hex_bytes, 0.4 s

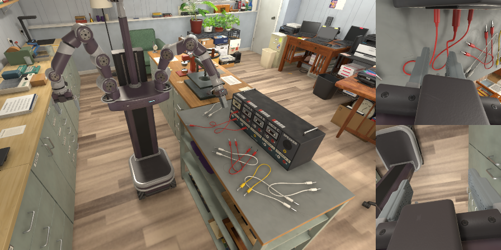R -721 649 983, 0 100 0, -92 0 -39, 94. L 262 749 1178, 35 83 -43, 19 -52 -83, 30. Base. Camera 889, 0 62 79, 100 0 0

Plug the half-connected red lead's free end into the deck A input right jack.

8037FB7FE8008008000006AE82A7727B15A1CB0AF6800800800
